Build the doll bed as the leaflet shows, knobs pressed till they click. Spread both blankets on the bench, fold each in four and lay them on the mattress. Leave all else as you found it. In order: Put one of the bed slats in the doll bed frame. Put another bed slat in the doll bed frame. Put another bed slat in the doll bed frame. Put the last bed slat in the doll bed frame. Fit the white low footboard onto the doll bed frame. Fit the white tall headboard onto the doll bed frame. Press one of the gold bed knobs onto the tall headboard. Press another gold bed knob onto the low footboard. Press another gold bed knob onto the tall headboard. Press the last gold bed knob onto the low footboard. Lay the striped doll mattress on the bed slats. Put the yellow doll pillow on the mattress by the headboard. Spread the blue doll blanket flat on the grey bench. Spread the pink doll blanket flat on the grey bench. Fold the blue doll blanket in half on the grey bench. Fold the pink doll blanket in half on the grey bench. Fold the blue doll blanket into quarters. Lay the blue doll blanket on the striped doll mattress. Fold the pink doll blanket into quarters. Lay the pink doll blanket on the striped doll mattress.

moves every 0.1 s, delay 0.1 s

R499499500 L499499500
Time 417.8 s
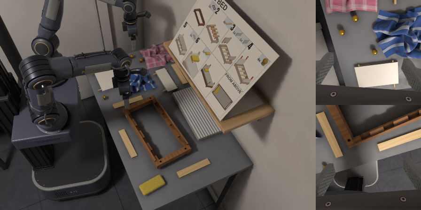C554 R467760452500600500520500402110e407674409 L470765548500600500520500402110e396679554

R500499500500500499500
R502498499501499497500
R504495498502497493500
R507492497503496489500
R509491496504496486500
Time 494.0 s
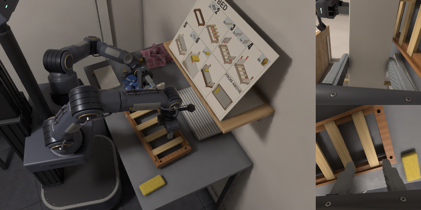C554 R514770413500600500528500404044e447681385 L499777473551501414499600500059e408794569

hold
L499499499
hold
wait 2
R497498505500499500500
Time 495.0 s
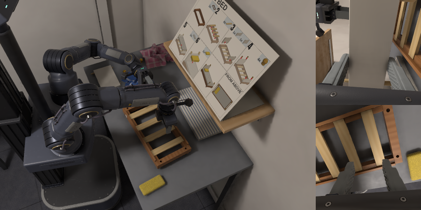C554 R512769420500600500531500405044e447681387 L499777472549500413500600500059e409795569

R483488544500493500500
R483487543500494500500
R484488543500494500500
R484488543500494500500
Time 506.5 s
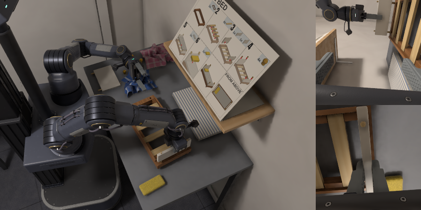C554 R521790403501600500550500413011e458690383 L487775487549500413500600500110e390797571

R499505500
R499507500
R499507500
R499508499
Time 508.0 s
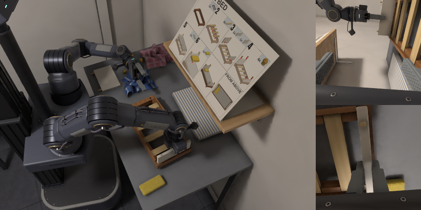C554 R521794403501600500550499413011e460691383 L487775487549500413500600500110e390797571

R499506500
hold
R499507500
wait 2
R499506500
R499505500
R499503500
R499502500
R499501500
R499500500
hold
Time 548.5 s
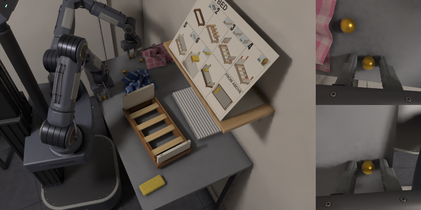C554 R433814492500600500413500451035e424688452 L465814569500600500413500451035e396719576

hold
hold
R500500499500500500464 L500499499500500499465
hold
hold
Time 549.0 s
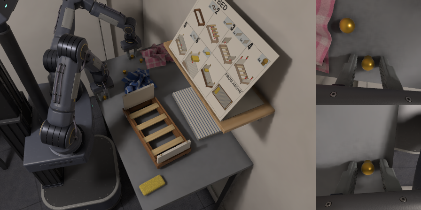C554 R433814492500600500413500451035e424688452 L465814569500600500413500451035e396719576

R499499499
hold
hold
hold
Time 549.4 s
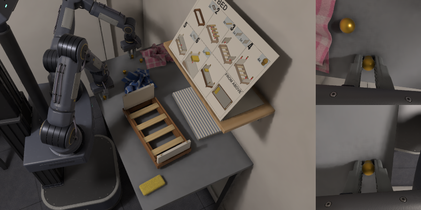C554 R433814491500600500413500451018e424688452 L465814569500600500413500451019e396719576

hold
R500493499 L499496499
R500486499 L499492499
R501474498 L499485499
R502463497e498482474 L500480499
R502456497e498480469 L499476499
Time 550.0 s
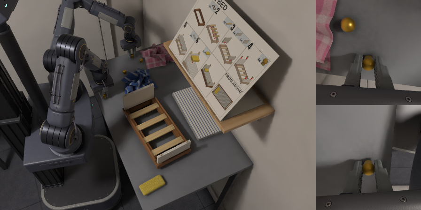C554 R433809491500600500413500451018e424685448 L465811569501600500413500451019e395717575

R503456496 L499476500
R506456492 L499475500
R509459488 L499475499
R513462483 L500476496
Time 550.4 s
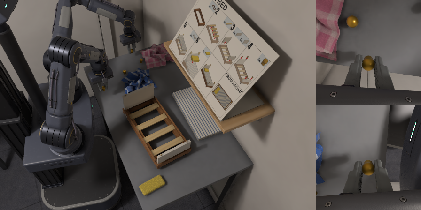C554 R435791490500600500413500451018e422677435 L465802569501600500413500451019e393712573

R516464479 L501476494e498491494
R519469475 L503476490e500491494
R520475473 L503477486e501490494
R522483470 L504477482e503489493
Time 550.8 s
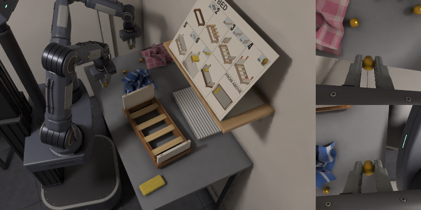C554 R442775481500600500413500451018e423672418 L466791567501600500413500451019e392706569

R524491467 L505477481e504490492
R525496464 L505477481e505490492
R526498462 L505476480e504490492
R527499462 L505477480
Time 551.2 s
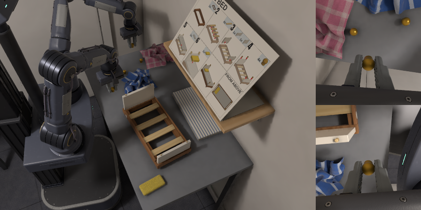C554 R453772467499600500413500451018e424670407 L468782559500600500413500451019e393701566

R526500463 L505478480
R526500463 L506479479
R526500463 L507480476
R527499463 L509483469
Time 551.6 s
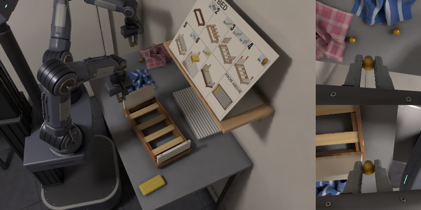C554 R464772452499600500413499451018e426671398 L471773551501600500413500451019e395697562

R527499463 L511486463e519499494
R527499462 L514489457e524501495
R526500463 L515491454e528503494
R526499463 L515492453500500500500
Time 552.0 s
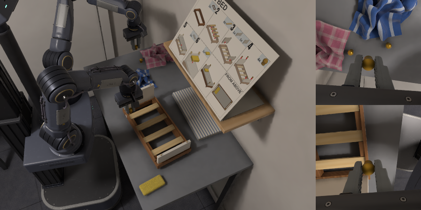C554 R475772438499600500413499451018e427671393 L476768536500600500413500451019e404697560

R526500463 L515493453
R527500462 L516492453
R526501463 L515492454500500500500
R526501463 L515492453e535506484
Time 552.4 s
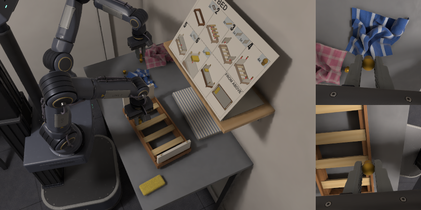C554 R487772423500600500413500451018e429673389 L483765517500600500413500451019e417698555

R526502463 L515493453e535507482
R525503463 L515493454e534507480
R524504464 L514494457
R524505465 L512498461
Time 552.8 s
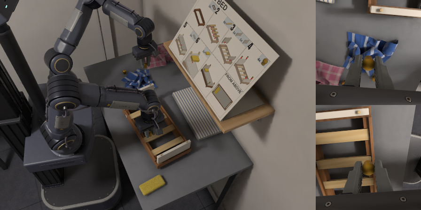C554 R498773407499600500413499451018e434674388 L490762498500600500413500451019e431700546

R521507469500500499500 L509504469
R516509476 L506509477
R511511483 L503513483
R506510492 L501512489
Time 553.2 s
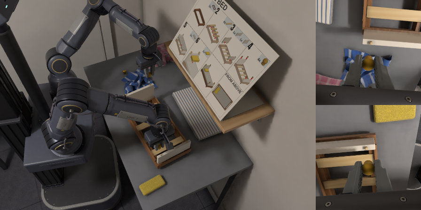C554 R506777396500600500413500451018e440677388 L494765486500600500413500451019e438702540

R501507498 L500508494
R499503501
L499501500
R499500500
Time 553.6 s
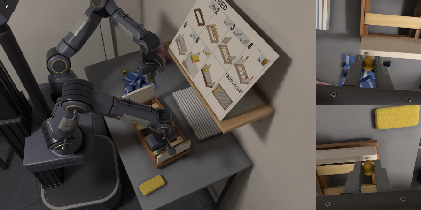C554 R507779394500600500413500451018e442678388 L494768484500600500413500451019e440703540

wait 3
R499499501
R499499502 L499499501
hold
hold
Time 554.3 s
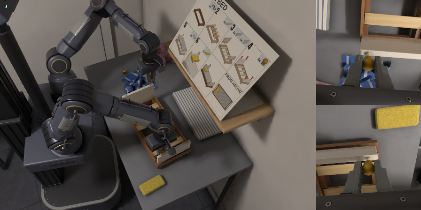C554 R507780395500600500413500451018e442678388 L494768484500600500413500451019e439703540

hold
R499500500
R499501500
R498504500
R498506500
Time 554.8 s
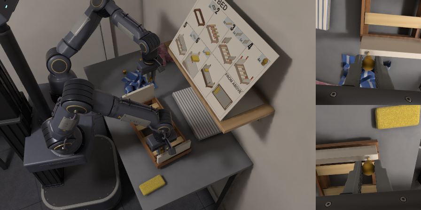C554 R507780395500600500413500451018e442678388 L494768484500600500413500451019e439703540

R499507500
R499507499
R499507499
R499506500
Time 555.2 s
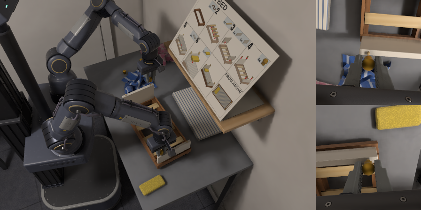C554 R507783395500600500413500451018e443678389 L494768484500600500413500451019e439703540

R499504500
R499503500
R499502500
R499502501
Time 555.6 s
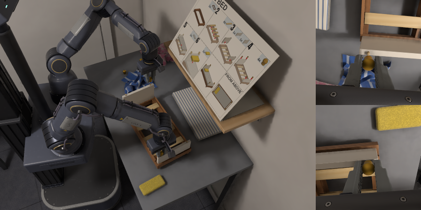C554 R507785395500600500413500451018e444679389 L494768484500600500413500451019e439703540

R499503500
R499503500
R499502500
hold
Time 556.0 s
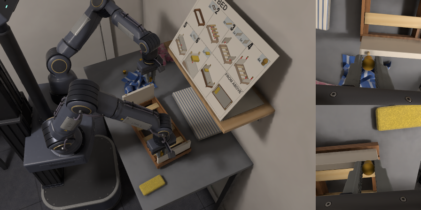C554 R507786395500600500413500451018e445679389 L494768484500600500413500451019e439703540

hold
R499500500
hold
R499501500
R499503500
hold
R499504500
R499505500
hold
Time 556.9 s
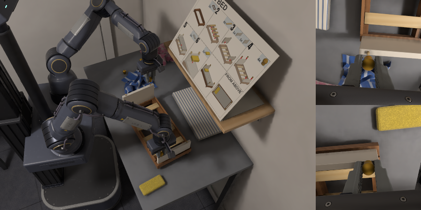C554 R507787395500600500413500451018e446680389 L494768484500600500413500451019e440703540

hold
R499505500
hold
R499506500
R499507500
R499508500
hold
R498509500
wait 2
R499510499
hold
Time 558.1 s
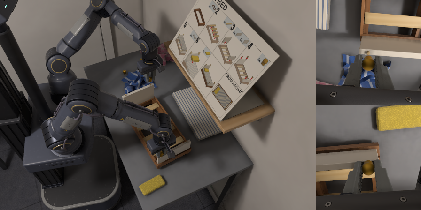C554 R507787395501600500413500451018e446680389 L494768484500600500413500451019e440703540

R498511500
R498512500
R498514500
hold
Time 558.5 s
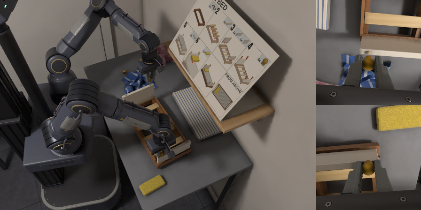C554 R507787395501600500413501451019e446680389 L494768484500600500413500451019e440703540

R498514500
hold
R498513500
hold
hold
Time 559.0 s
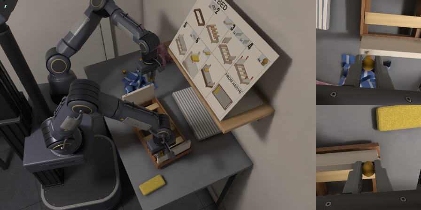C554 R507788395501600500413501451019e446680390 L494768484500600500413500451019e440703540

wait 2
R498510500
R498508500
R498506500
R498504500
R498501500
R498499500
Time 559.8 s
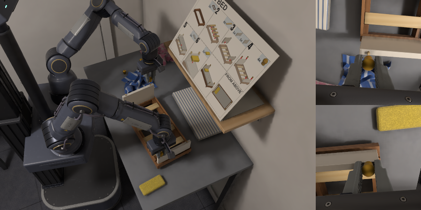C554 R507788395501600500413500451018e446680390 L494768484500600500413500451019e440703540

R498497500
R498496500
R499495500
hold
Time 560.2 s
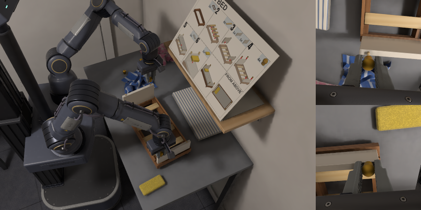C554 R507787395500600500413500451018e445679389 L494768484500600500413500451019e439703540

hold
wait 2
R499500500
R499501500
R499502500
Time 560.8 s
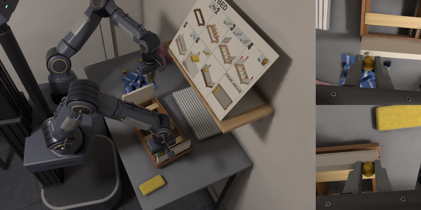C554 R507787395500600500413500451018e446680389 L494768484500600500413500451019e439703540

hold
R499500500
hold
hold
R499500500500500500519
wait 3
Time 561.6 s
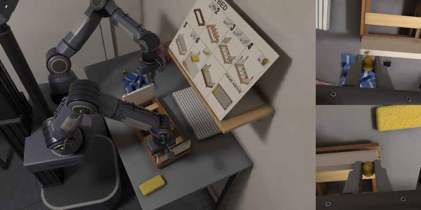C554 R507788395501600500413500451018e446680389 L494768484500600500413500451019e439703540

hold
R499499500
hold
hold
R499494500
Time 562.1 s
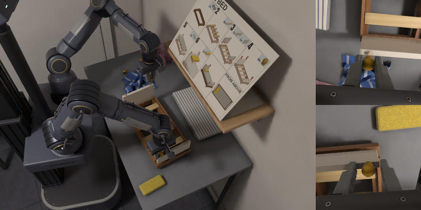C554 R507788395500600500413500451037e446680389 L494768484500600500413500451019e439703540

R499488500
R497478502
R495472505
R493469508
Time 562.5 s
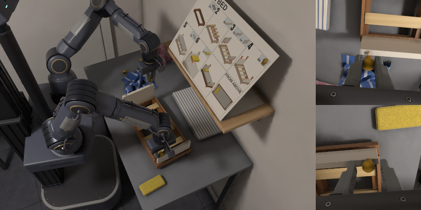C554 R507784395500600500413500451037e443678389 L494768484500600500413500451019e439703540

R492471510
R493477509
R494485506
R496492503
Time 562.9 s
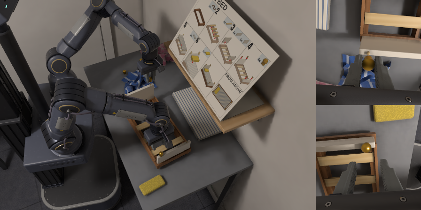C554 R504772398501600500413500451037e436675387 L494768484500600500413500451019e439703540

R498497501
hold
hold
L498500500
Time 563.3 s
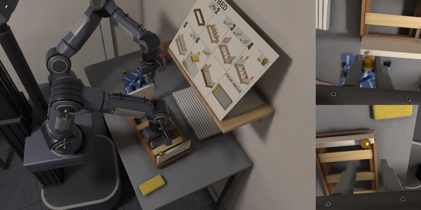C554 R504770399500600500413500451037e435675387 L494768484500600500413500451019e439703540

L498502500
L499504500
L499506500
L499508500
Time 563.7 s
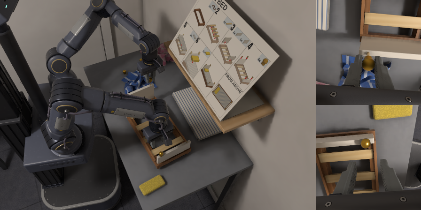C554 R504770399500600500413500451037e435675387 L494770484500600500413500451019e440703540

L499508500e504507503
L499506500
L499505501
L499504501
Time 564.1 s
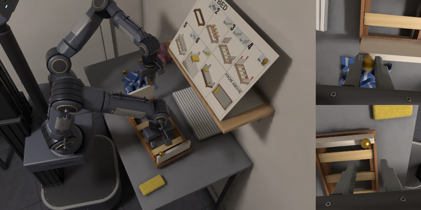C554 R504770399500600500413500451037e435675387 L494772484500600500413500451019e441705541

L499504500
L499503500
L499502500
L499502500
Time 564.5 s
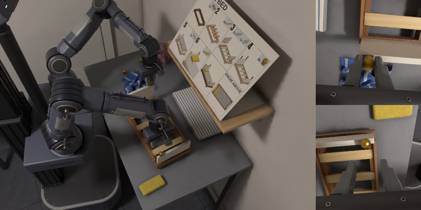C554 R504770399500600500413500451037e435675387 L494774484500600500413500451019e441706541

L499502500
L499502500
hold
hold
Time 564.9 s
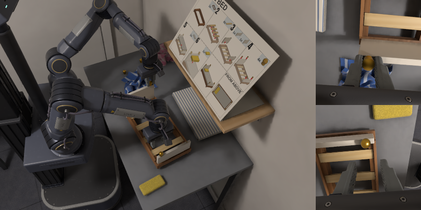C554 R504770399500600500413500451037e435675387 L494775484500600500413500451019e441706541

hold
L499500500
hold
L499501500
L499503500
L499504500
L499505500
L499507501
L499508501
L498508500
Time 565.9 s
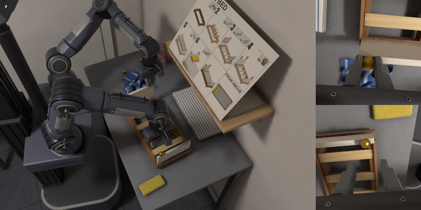C554 R503770399500600500413500451037e435675387 L494775484500600500413500451019e441706541

L498509500
L498510500
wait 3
L498509501
L498507501
L498505501
L498503501
L498501500
L498498500
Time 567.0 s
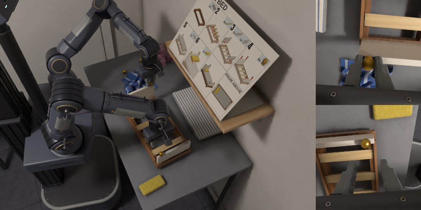C554 R504770399500600500413500451037e435675387 L494775484501600500413501451019e441706541

L498497500
L499496500
L499496500
hold
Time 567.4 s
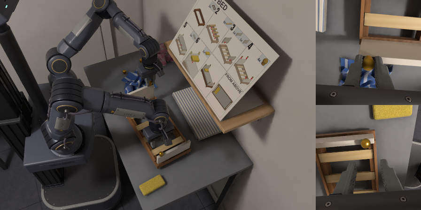C554 R504770399500600500413500451037e435675387 L494775484500600500413500451019e441705541

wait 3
L499501500
L499502500
L499503500
L499503501
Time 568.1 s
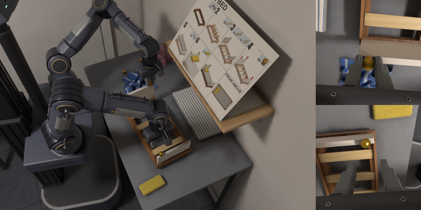C554 R504770399500600500413500451037e435675387 L494775484500600500413500451019e441706541

L499504501
L499504501
hold
L499505501
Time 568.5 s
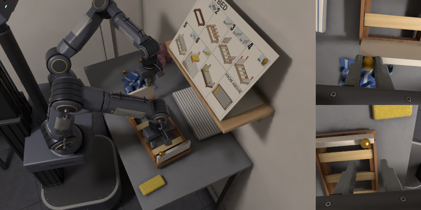C554 R504770399500600500413500451037e435675387 L494775484501600500413500451019e441706541

hold
hold
L499504501
L499503501
L499502501
L499500500
hold
L499499501
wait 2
